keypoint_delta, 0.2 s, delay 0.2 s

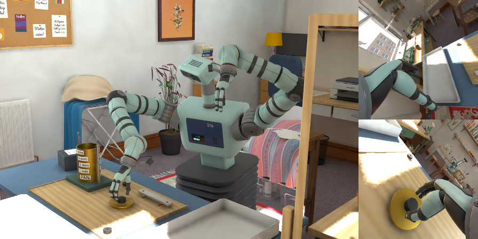R -220 687 1564, 0 100 0, -61 0 -79, 48, tips 13 9 105, 17 70 105, 3 69 105. L 154 324 1535, 0 100 0, 28 0 96, 81, tips 13 10 103, 18 -89 104, 3 -90 105. Base. Camera 1557, 0 24 97, 100 -1 0

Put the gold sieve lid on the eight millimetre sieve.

R500515500492500490509499511t500506500i500492500m500492500 L500500500
